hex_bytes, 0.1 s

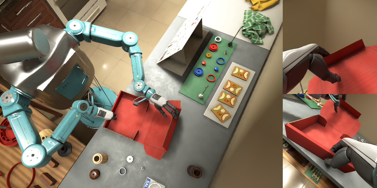R -276 961 236, 5 99 16, 91 3 -42, 4, tips 15 38 124, 21 56 124, 5 57 124. L 68 845 196, 54 56 -63, -56 80 23, 73, tips 15 -2 124, 21 -89 126, 5 -92 126. Base. Camera 984, -9 93 35, 100 10 0

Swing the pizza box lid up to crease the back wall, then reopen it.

7FF7F9800800800800FFF8008008008008008008008008008007338027627FD7C60007FF82F7EE8067A67E27FF7DB7FA800800800
